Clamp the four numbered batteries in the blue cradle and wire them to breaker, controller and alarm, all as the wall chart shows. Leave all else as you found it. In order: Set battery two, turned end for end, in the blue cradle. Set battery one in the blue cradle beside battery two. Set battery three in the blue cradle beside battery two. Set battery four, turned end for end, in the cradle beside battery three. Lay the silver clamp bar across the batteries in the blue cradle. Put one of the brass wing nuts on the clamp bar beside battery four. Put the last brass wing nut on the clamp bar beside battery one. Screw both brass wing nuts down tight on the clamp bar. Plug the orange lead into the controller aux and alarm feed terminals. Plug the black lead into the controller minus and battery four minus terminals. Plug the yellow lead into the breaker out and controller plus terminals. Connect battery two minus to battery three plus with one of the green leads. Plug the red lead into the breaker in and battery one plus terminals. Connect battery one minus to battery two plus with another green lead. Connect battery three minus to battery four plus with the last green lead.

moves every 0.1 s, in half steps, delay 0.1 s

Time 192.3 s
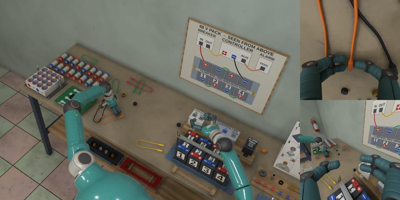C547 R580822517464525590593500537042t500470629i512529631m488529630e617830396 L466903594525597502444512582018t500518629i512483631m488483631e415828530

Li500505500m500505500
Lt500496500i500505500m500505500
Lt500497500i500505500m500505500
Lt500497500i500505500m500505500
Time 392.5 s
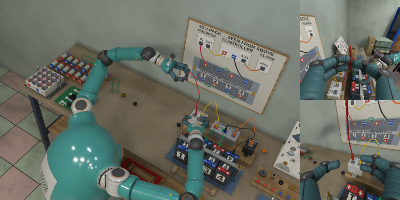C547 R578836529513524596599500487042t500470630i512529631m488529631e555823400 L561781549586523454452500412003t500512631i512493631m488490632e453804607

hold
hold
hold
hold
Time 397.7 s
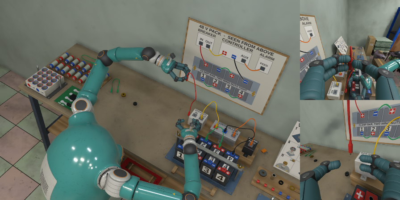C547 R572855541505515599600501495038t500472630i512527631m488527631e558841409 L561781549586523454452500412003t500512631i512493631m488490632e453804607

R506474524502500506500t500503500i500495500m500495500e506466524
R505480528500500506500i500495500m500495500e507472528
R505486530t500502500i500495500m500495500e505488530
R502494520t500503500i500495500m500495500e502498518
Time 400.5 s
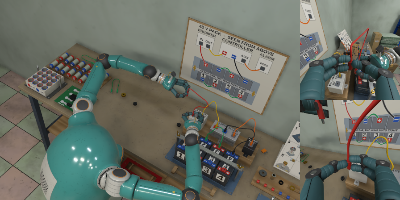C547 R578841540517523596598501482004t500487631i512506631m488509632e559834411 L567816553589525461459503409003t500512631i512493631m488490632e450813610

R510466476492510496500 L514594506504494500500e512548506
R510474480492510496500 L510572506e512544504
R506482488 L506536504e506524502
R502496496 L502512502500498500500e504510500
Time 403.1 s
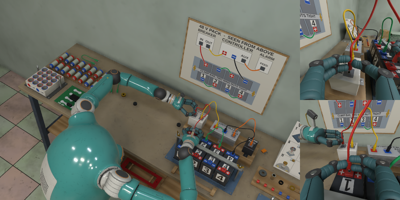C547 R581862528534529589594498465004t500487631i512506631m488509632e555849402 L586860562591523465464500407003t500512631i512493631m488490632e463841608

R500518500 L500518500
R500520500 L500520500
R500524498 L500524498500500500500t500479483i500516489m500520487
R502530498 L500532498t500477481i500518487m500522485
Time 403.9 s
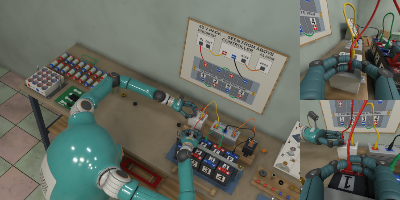C547 R580865528535527590594497465003t500487631i512506631m488509632e554854402 L586863562592520465465501406003t500511631i512493631m488489632e463847608

R502538498 L502536498
R502530500 L502526498
R502518500 L502516498
R502510498e502486500 L502508498
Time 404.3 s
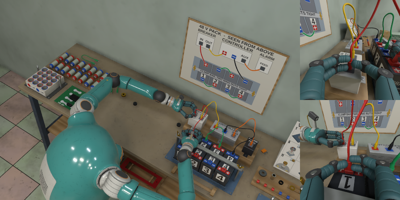C547 R580865528535527590594497465003t500487631i512506631m488509632e554854402 L586863562592520465465501406003t500511631i512493631m488489632e463847608

R502504498 L502502498
R502502500 L500500498
hold
hold
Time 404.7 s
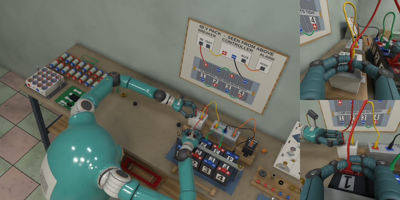C547 R580865528534529589594498465003t500487631i512506631m488509633e555851402 L586863562591522466465500406003t500511631i512493631m488489633e463845608

Rt500523481i500483487m500479485 Lt500478481i500517487m500522485
Rt500512490i500494494m500491492 Lt500489490i500506494m500510492
Rt500498498i500509499m500506497 Lt500504498i500492499m500496497
Rt500492499i500514500m500511498 Lt500510500i500487500m500491498
Rt500490500i500515501m500512499 L500500500t500512502i500487501m500490499
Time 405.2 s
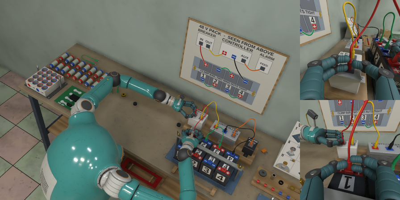C547 R581865529534529589594498465007t500487629i512510630m488510630e555851402 L586863562591522465464500407006t500512629i512490630m488488631e463845608

Ri500509501 Lt500509500
Rt500497500i500503500m500503500 Lt500503499i500497500m500497500
hold
Rt500501500 Lt500499500i500501500
hold
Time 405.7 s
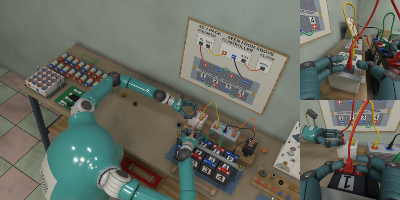C547 R581865528535529589593498465025t500478629i512521631m488520630e555851402 L586863562591522465465500406025t500522629i512479631m488479630e463845608

hold
R500500500
hold
R500500498 L500500500
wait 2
R498500498 L496500502
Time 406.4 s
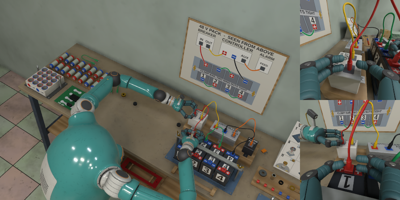C547 R581865528535529589593498465025t500479630i512520631m488520630e555851402 L586863562591522465465500406024t500521630i512480631m488479630e463845608

R496498494 L492498504
R494494486 L484496506
R492492476 L476494508
R489486470 L470486511
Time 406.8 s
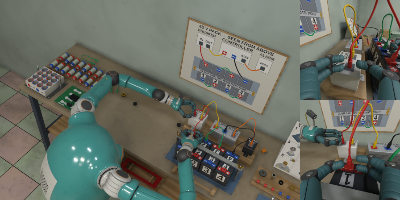C547 R580864526535529589593498465025t500479630i512520631m488520630e554850400 L584862563591522465465500406024t500521630i512480631m488479630e461844609

R487476468 L468476513
R489462470 L472462511e474458512
R492450476 L478448508
R494454486 L486454506
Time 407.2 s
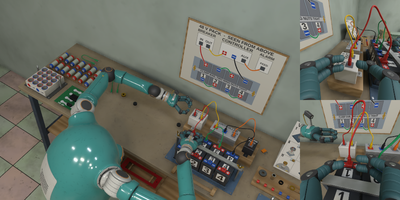C547 R577857519535529589593497465025t500479630i512520631m488520630e552845394 L577855565591522466465500406024t500521630i512480631m488479630e455840612

R498478494 L494480502
hold
L500502500
hold
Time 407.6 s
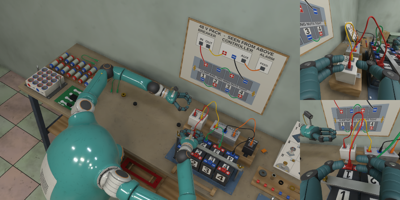C547 R577853518535529589593498465025t500479630i512520631m488520630e551840392 L576851566591522465465500406024t500521630i512480631m488479630e453834613

R500496500t500491500i500508500m500509500 L494490504t500498499i500502499m500502500
R500486500 L486470510t500490495i500508496m500508497
R500474500 L474470518496494512500t500498499i500502499m500502499
R500464500i500504500 L462494527491482536500t500490495i500509496m500508496
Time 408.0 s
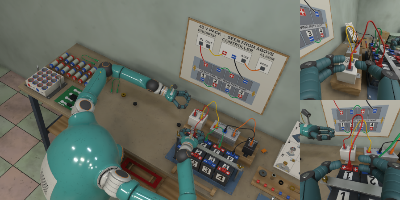C547 R577851518535529589593498465038t500472630i512527631m488527630e552839392 L574847567591523466465499406016t500516627i512484629m488483629e451830613

R502460502 L451520535487474552500t500503503i500499502m500499502
R504458502500496500500i500501500 L437536543485470558500t500497499i500503499m500504499
R506460502502494502500 L429544549485466560500t500505503i500496503m500497503e470464501
R506460502502492502500e496460498 L427542549487464558500e478466498
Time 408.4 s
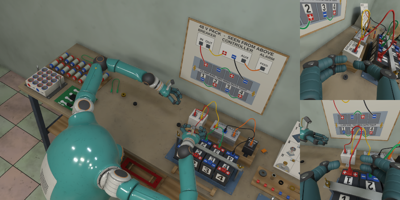C547 R577842518533529590594498466042t500470630i512529631m488529630e552833392 L562853576582554479489480403011t500515627i512486629m488486629e444820614

R506460502502490500500 L427544549487464558500e486474498
R508458502502490500500 L427546551487462556500
R508460502502492500500 L429548551489458556500
R508458502502492500500 L427548553489456554500
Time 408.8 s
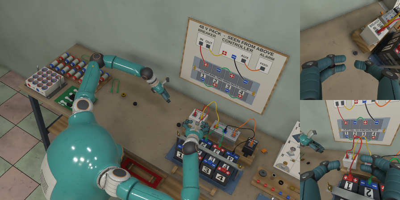C547 R579833519527528592596499473042t500470630i512529631m488529630e551825392 L545863587556582492527473408017t500518629i512483631m488483631e440814613

R508458502502492500500 L427546553489456552500
R506460504502492500500 L425548555489454552500
R506460504502492500500 L425552555489452550500
R508460504502492502500 L425554557489450548500
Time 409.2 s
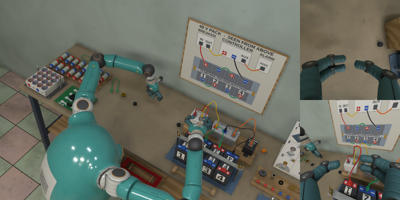C547 R580824519521526594598499478042t500470630i512529631m488529630e551822393 L527874599522598497565483426017t500518629i512483631m488483631e441814613

R508458502502490502500 L421554559487450544500e502506504
R506458502502490500500 L419554560487448542500e498512502
R504464502502492500500 L427546553487452536500
R504468502 L441538543489462528500
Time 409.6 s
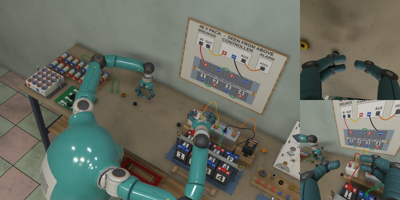C547 R582815520514525596599500485042t500470630i512529631m488529630e553822396 L509886612491599488591503458018t500518629i512483631m488483631e441817614

R504484502500496500500 L461528529494476518500
L484512512498490508500
hold
R500500500
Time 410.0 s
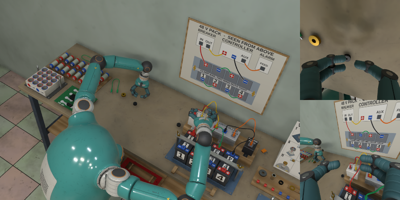C547 R582812520512525596599500488042t500470630i512529631m488529630e553822398 L502891616483597481595512472018t500518629i512483631m488483631e440820614

hold
L500500500500500500500 B501501505
B504504518
B508508536
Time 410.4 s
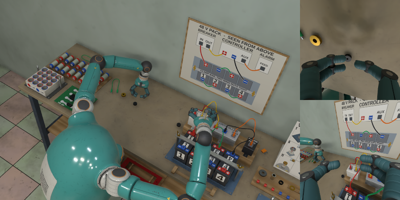C547 R582812522511525596599500489042t500470630i512529631m488529630e554822398 L501890617483597481595512473018t500518629i512483631m488483631e440820614

B512511551
B513512559
B513513560
B512511553
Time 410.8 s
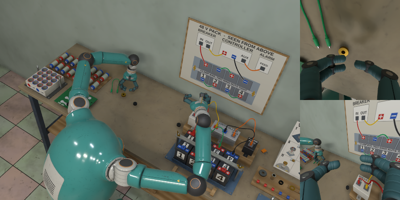C547 R575812551496525597600500504042t500470630i512529631m488529630e565822421 L480891632486597479599512488018t500518629i512483631m488483631e422820619

B509508540
B505505522
hold
R500498494
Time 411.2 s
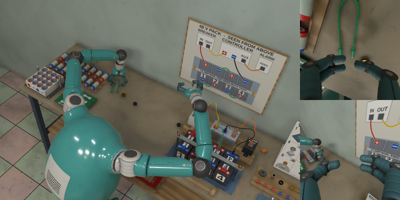C547 R568812570486525596599500515042t500470630i512529631m488529630e573822443 L465891641488597477599512498018t500518629i512483631m488483631e406820621

hold
hold
hold
hold
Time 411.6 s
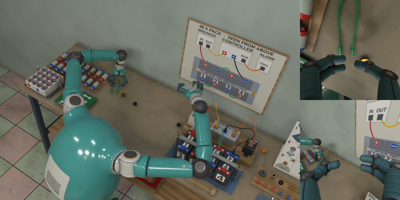C547 R568812568486525596599500514042t500470630i512529631m488529630e573822442 L466891640488597478599512498018t500518629i512483631m488483631e406820621

hold
hold
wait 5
L500516500
L500532502
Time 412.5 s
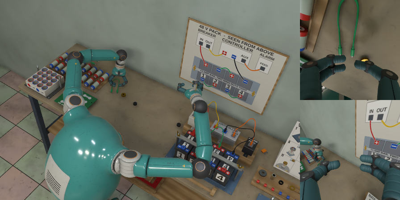C547 R568812568486525596599500514042t500470630i512529631m488529630e573822442 L466891640488597478599512498018t500518629i512483631m488483631e406820621

L500542502500502500500
L500542502
L500536500
L500528500
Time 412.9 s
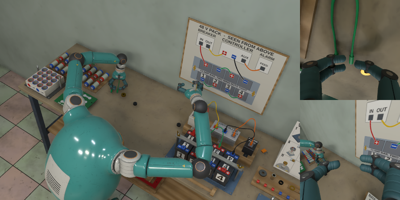C547 R568812569486525596599500514042t500470630i512529631m488529630e573822443 L466900640488597478599512497018t500518629i512483631m488483631e408823622

L500522500
L500516500
hold
L498506500500500502500
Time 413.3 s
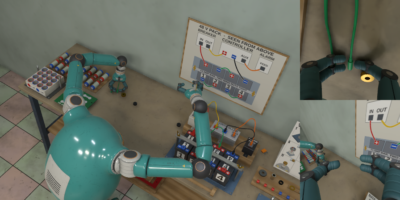C547 R568812568486525596599500514042t500470630i512529631m488529630e573822442 L466903640488597478599512497017t500517628i512483630m488483631e408825622

Lt500501501
Lt500501502
hold
hold
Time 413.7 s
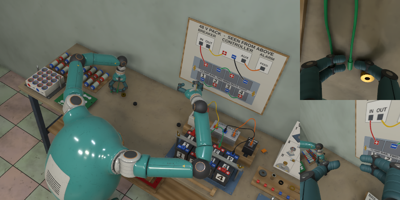C547 R568812568486525596599500514042t500470630i512529631m488529630e573822442 L466903640488597478599512497017t500517628i512483630m488483631e409825622

L498506500
Lt500502503
hold
Lt500497502i500505500m500505500
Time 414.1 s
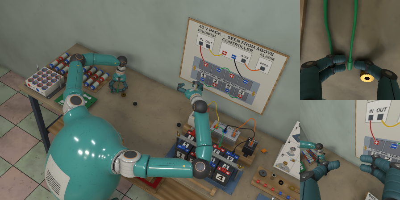C547 R568812568486525596599500514042t500470630i512529631m488529630e573822442 L466903640488597478599512497017t500517629i512483631m488483631e409825622

L496504500t500496501
L496504500i500505500m500505500
Lt500497500i500505500m500505499
Lt500497500i500505500m500505499
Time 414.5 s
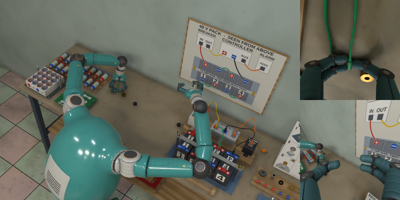C547 R568812568486525596599500514042t500470630i512529631m488529630e573822443 L466903640488597478599512497008t500513629i512487630m488488631e409825622

Lt500502500i500505500m500500499
Lt500500499i500501499m500501499
Lt500491494i500507496m500509495
Lt500482488i500513492m500516491
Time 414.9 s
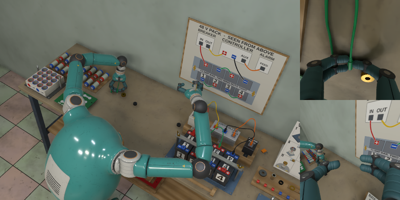C547 R568812568486525596599500514042t500470630i512529631m488529630e573822443 L466903640487597478599512497006t500513629i512490630m488489630e409825622

Lt500478484i500517489m500519488
Li500517489m500520488
Lt500478483i500517489m500521487
hold
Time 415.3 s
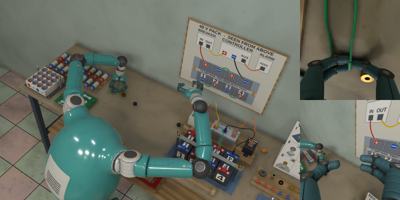C547 R568812568486525596599500514042t500470630i512529631m488529630e573822442 L466903640488597478599512497004t500512629i512492629m488489630e409825622

L498500500t500478482i500518489
R498500502 L498490500
R496500504 L500478500
L502466500t500480485i500515491m500519489
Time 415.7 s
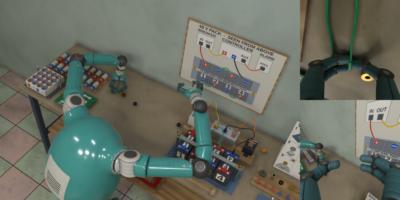C547 R568812569486525596599500514042t500470630i512529631m488529630e573822443 L466902640487597478599512497004t500512630i512492630m488489631e408825622

R498500502 L502458498t500482487i500513492m500517490
R498500504 L504442496
R496500504 L508428494498506494500m500517490
L512420492494522476500
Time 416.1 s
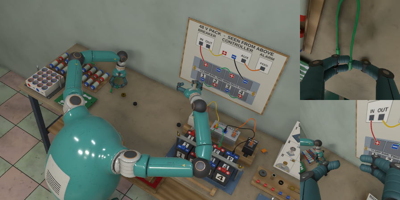C547 R567812569486525596599500514042t500470630i512529631m488529630e573822443 L466891640488597478599512496004t500512630i512492630m488490631e407821622

R496502502 L516416490489538460500
R496502504 L520402486491546452500t500480485i500515490m500519488e458472487
R496500504 L526388484493546448500t500478483i500517489m500520487e464470487
R498500502 L528380483495546448500t500476480i500518487m500522485
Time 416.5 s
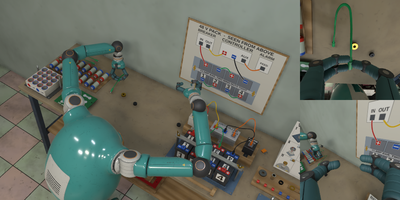C547 R566812570486525596599500514042t500470630i512529631m488529630e573822444 L471870637510596473593481468004t500512630i512492630m488490631e399816619

R498502504 L528380483499544448500i500519487
R496500504 L528378481501542446500m500523485
R496500504 L530378481505540446500
R496500504 L532380479509538446500
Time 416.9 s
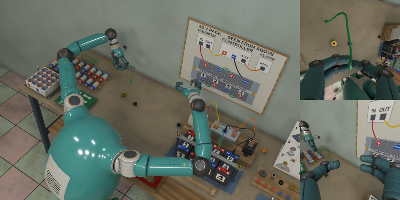C547 R566812571486525596599500514042t500470630i512529631m488529630e573822444 L477843633537586465563449441003t500512630i512492631m488490632e393811617

L536384477513536446500
R496500502 L541392471515532444500e492486492
R496500504 L549400467519530442500
R496500504 L559410461523524444500
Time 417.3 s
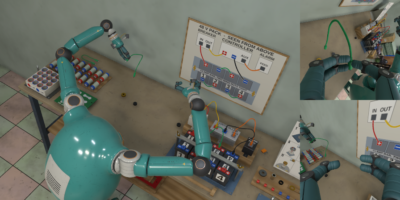C547 R565812572486525596599500514042t500470630i512529631m488529630e573822445 L486818627560569461521439423003t500512630i512493631m488490632e392809616

R496500504 L573422453525520446500
R496500506 L587436442527516449500
R496500506 L595450434527510453500
R496500504 L601468432527506455500e530500507
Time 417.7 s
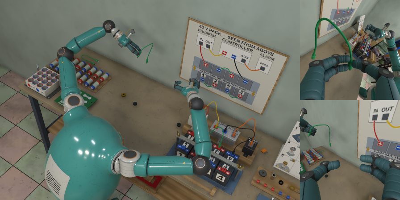C547 R564812573486525596599500514042t500470630i512529631m488529630e573821446 L503801616579550463487455412003t500512630i512493631m488490632e394808616

R494500504 L603482430529504459500e538498507
R492500506 L603490430531500463500e546496507
R494502506 L593494436527496467500
R494500506 L575496449524496476500
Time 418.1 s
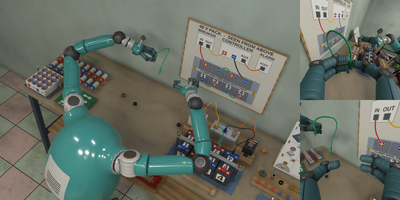C547 R563812574486525596599500514042t500470630i512529631m488529630e573821447 L526796601590532471476481405003t500512630i512493631m488490632e403807618

R494502506 L559498459520496482500
R492498506 L549498467516496486500t500477482i500518488m500522486
R494500506 L540498473512496488500t500480485i500515490m500519488
L522500486t500481486i500514491m500518489
